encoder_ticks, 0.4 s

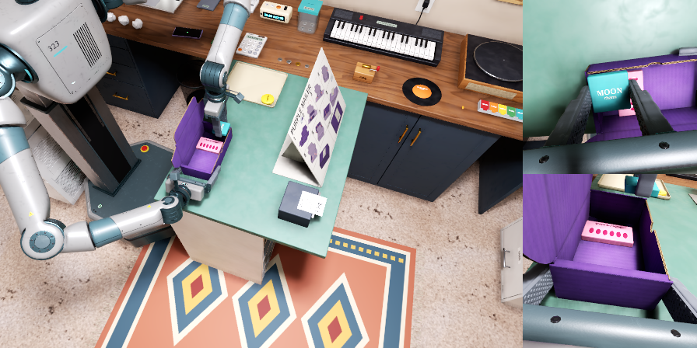R joints 44 39 -72 94 -59 47 -82, 509 -13 22, -15 90 -40, 99 16 0, 120. L joints 94 32 -112 115 -95 71 93, 523 129 98, -1 0 -100, 17 -99 0, 54. Torso joints 722. Base. Camera 982 -524 1101, -21 46 -86, 91 42 1
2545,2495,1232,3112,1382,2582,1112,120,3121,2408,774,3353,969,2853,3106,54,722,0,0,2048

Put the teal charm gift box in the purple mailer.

2549,2498,1232,3118,1382,2582,1119,113,3101,2252,793,3305,968,2854,3213,46,717,0,0,2048
